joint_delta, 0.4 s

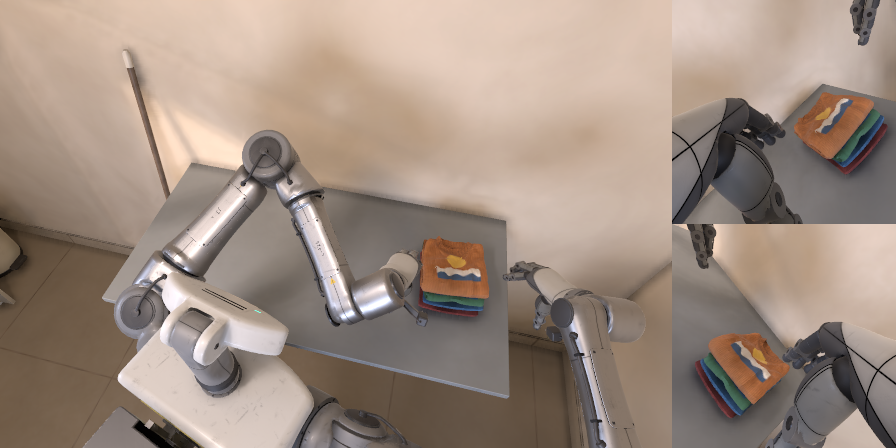R joints 32 101 -17 113 121 -54 -20, 559 -424 261, 12 12 -99, 69 70 17, 104, tips 9 -10 133, 25 112 135, 6 113 136, -11 113 131. L joints 119 18 -80 123 73 -99 131, 450 -178 262, 17 1 -99, -99 -3 -17, 104, tips 9 10 133, 25 -112 135, 6 -113 135, -11 -113 131. Torso joints 689. Base. Camera -44 -275 1104, 54 31 -79, 51 -86 1

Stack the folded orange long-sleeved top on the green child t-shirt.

done
